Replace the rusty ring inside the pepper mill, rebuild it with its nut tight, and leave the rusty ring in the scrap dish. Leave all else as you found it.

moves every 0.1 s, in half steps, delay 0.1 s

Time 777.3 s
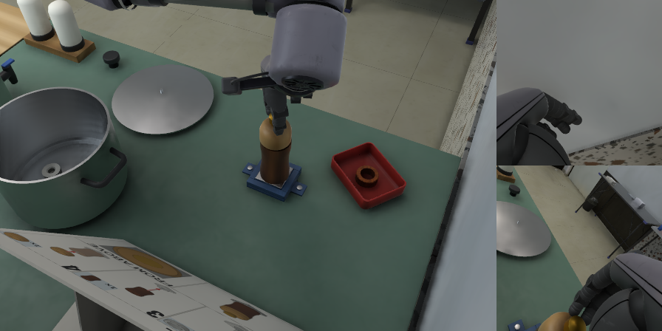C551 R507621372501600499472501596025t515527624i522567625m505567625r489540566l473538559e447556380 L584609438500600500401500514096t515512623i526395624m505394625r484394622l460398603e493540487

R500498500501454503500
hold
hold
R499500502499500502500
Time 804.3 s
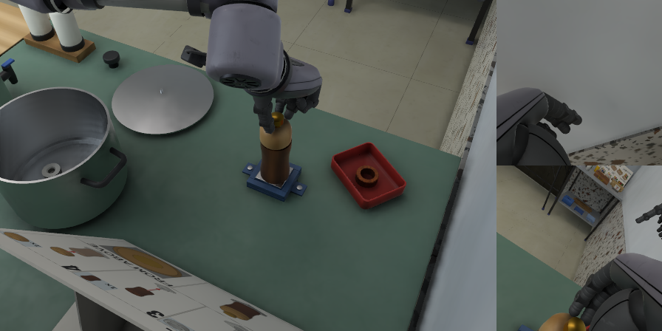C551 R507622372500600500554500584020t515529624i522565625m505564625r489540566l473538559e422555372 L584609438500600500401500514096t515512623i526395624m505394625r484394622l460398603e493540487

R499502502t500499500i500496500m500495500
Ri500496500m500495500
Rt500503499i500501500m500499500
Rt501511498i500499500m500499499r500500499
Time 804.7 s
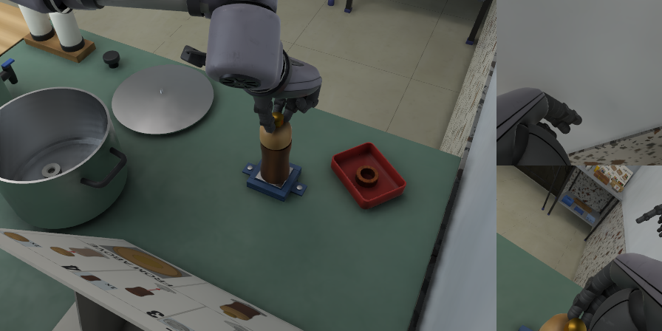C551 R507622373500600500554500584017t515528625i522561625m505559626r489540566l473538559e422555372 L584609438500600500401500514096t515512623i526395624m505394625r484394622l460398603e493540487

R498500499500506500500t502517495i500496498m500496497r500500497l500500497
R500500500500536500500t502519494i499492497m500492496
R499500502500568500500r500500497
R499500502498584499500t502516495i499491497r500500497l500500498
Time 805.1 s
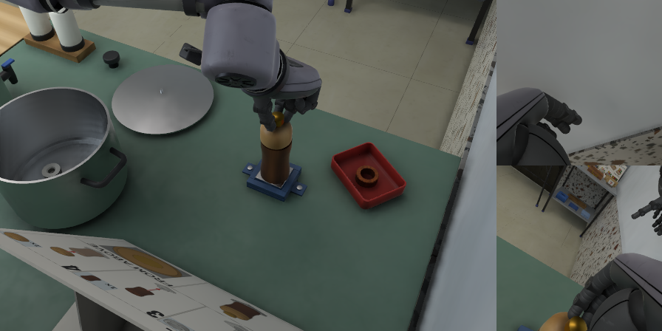C551 R507622372499600500568500574013t515533624i522562625m505560625r489540564l473538556e416555374 L584609438500600500401500514096t515512623i526395624m505394625r484394622l460398603e493540487

R502500501498588499500r500500497l500500498
R503500502498588499500i499492498r500500497l500500498
R502500501498586499500r500501497l500501498
R502500501498584499500
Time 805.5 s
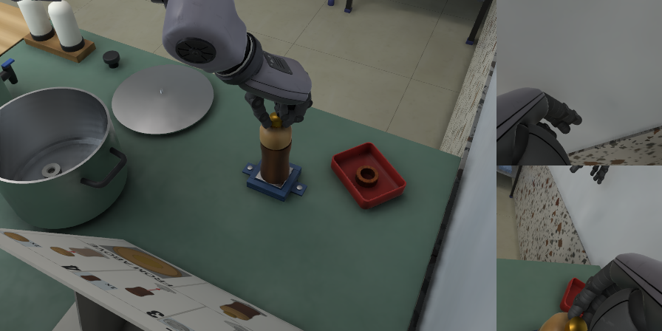C551 R507622372499600501598501519013t514533624i522562625m505560625r489540560l473538554e407558388 L584609438500600500401500514096t515512623i526395624m505394625r484394622l460398603e493540487

R502500501498578499500r500501497l500501498
R503500499498572499500
R503500499498564499500
R503500499497556501500r500501499l500501499
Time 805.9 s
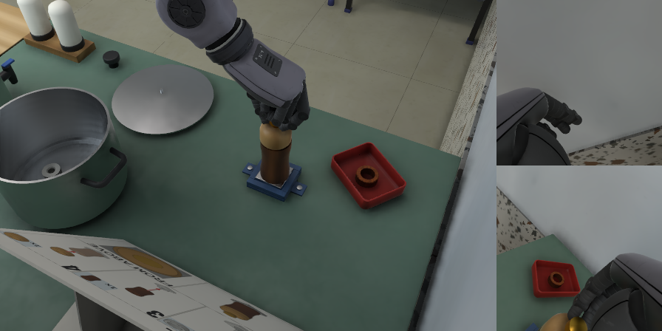C551 R507622373500600501594500466013t514533624i522562625m505560625r488542556l473539552e408560404 L584609438500600500401500514096t515512623i526395624m505394625r484394622l460398603e493540487

R503500499497548501500
R503500499497540501500
R500500500500534500500
R500500500500520500500t505517495
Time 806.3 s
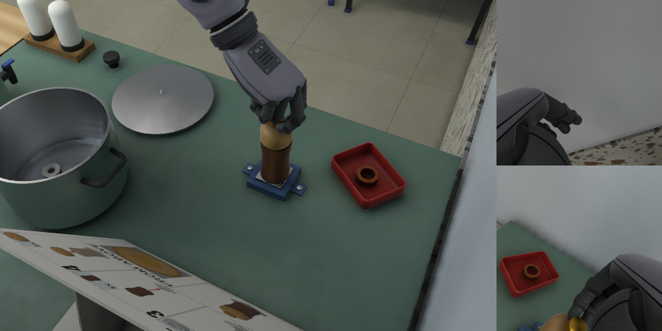C551 R507622373500600501578500437013t513533624i522562625m505560625r488543556l472540551e411561411 L584609438500600500401500514096t515512623i526395624m505394625r484394622l460398603e493540487

hold
hold
R501500498500520500500
R501500498500536500500
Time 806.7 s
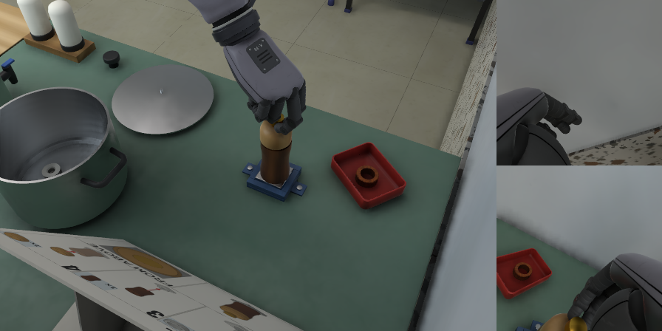C551 R507622373500600501573500432013t513533624i522562625m505560625r488543556l472540551e413561413 L584609438500600500401500514096t515512623i526395624m505394625r484394622l460398603e493540487

R502500501500530500500t506517495
hold
R501500498
hold
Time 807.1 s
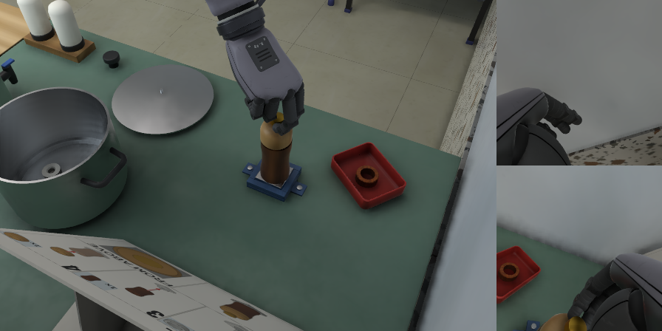C551 R507622372500600501561500420013t514533624i522562625m505560625r488543556l472540551e415562415 L584609438500600500401500514096t515512623i526395624m505394625r484394622l460398603e493540487

R500500500499504502500
R500500500499520502500
R500500500498534499500
R502500501498526499500
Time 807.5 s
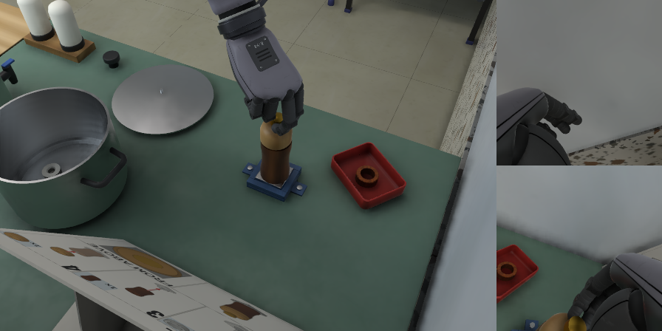C551 R507622372500600501553501415013t514533624i522562625m505560625r488543556l472540551e417562417 L584609438500600500401500514096t515512623i526395624m505394625r484394622l460398603e493540487

R500500500500510500500
R501500498
hold
R503500499500504500500
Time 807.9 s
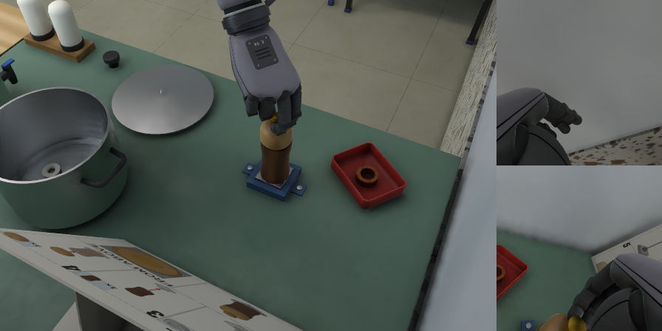C551 R507622372500600500546500411013t514533624i522562625m505560625r488543556l472540551e418562417 L584609438500600500401500514096t515512623i526395624m505394625r484394622l460398603e493540487

R501500498500520500500
R500500500500534500500
R500500500500528500500
Rt507517494i499491497
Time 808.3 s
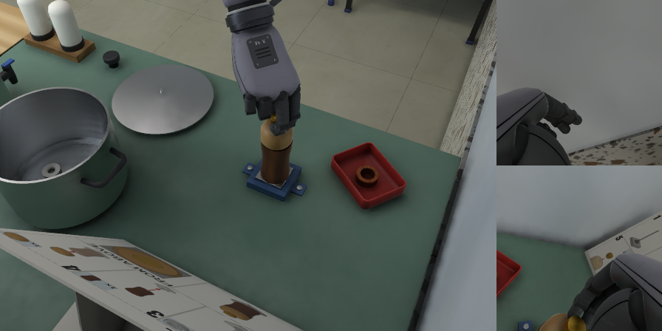C551 R507622372500600501532501405013t513533624i522562625m505560625r488543556l472540551e422562418 L584609438500600500401500514096t515512623i526395624m505394625r484394622l460398603e493540487

hold
hold
Rt505512496i499493498m500495498
Rt502504499i500498499m500498499
Rt499500500i500501500m500501500
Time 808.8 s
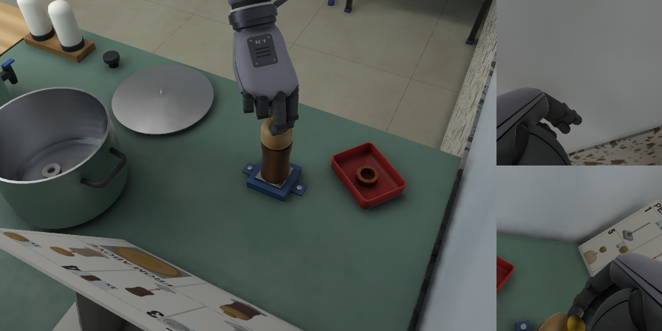C551 R507622372500600501530501405013t514532624i522562625m505559625r488543556l472540551e422562418 L584609438500600500401500514096t515512623i526395624m505394625r484394622l460398603e493540487

R502498501t500499500
R502486501i500501500m500501500
R500472500500498500500t501500500i500501500m500501500
R498456499499492502500t501498500i500503500m500503500
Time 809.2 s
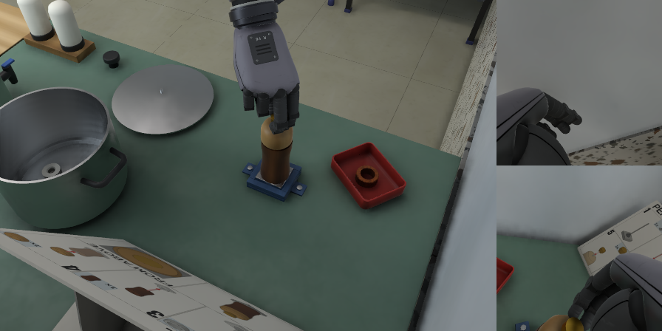C551 R507619372501600501530500405018t513530624i522564625m505561625r488543556l472540551e421562419 L584609438500600500401500514096t515512623i526395624m505394625r484394622l460398603e493540487

R497446501499484502500t501494500i501506500m500507500r500499503l500499502
R499440502500474500500t501491500i501509500m500510500r500498506l500499504
R500438500500466500500t501490500i501510500m500511500r500497507l500499504
R501434498500462500500t500489500i501511500m500511500r500499506l500499505
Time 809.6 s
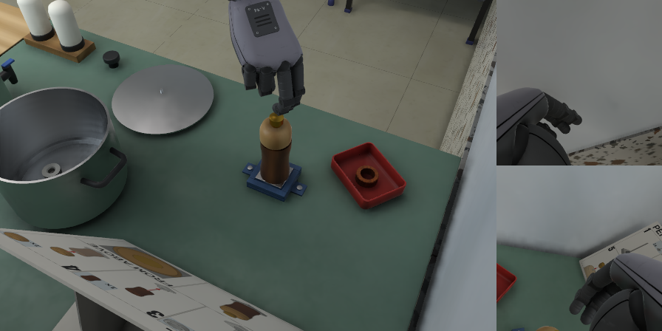C551 R507606372500600500547500412036t515522624i523574625m505572625r489540561l473539555e418561419 L584609438500600500401500514096t515512623i526395624m505394625r484394622l460398603e493540487

R501438498500462500500t500492500i501507500m500508500r500500504l500499504
R500448500500468500500i500503500l500499503
R497462501500476500500
R500478500r500500501l500500501
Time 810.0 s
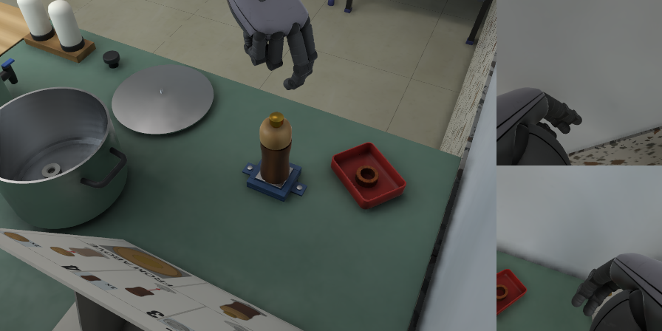C551 R507595372500600500566500425051t515514624i523580625m505579625r489540565l473538559e415561416 L584609438500600500401500514096t515512623i526395624m505394625r484394622l460398603e493540487

hold
hold
R500502500500500500500
hold
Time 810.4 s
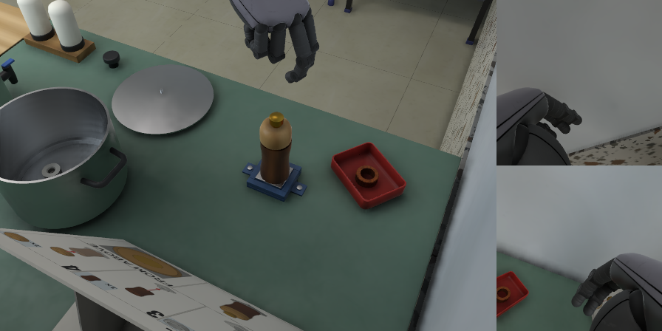C551 R507594372500600500567500426051t515514624i523580625m505580625r489540566l473538559e415561416 L584609438500600500401500514096t515512623i526395624m505394625r484394622l460398603e493540487

hold
hold
hold
hold
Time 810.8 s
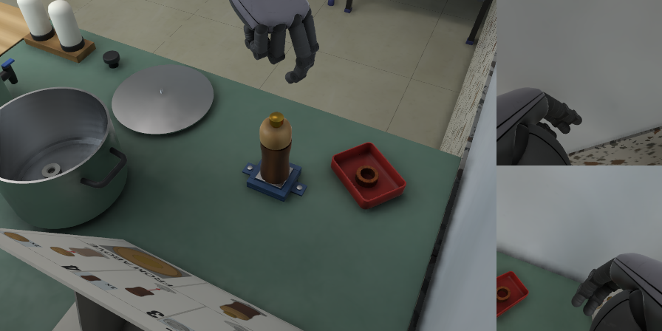C551 R507594372500600500567500426051t515514624i523580625m505580625r489540566l473538559e415561416 L584609438500600500401500514096t515512623i526395624m505394625r484394622l460398603e493540487

hold
hold
hold
hold
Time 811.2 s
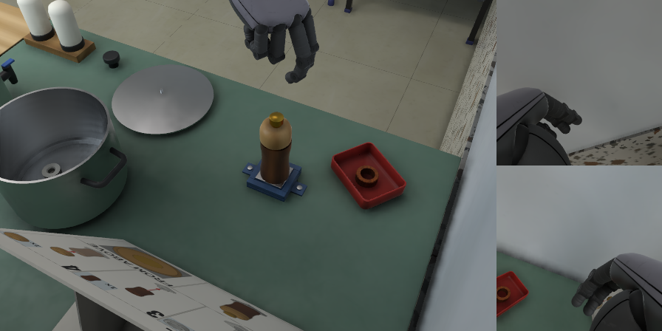C551 R507594372500600500567500426051t515514624i523580625m505580625r489540566l473538559e415561416 L584609438500600500401500514096t515512623i526395624m505394625r484394622l460398603e493540487

done
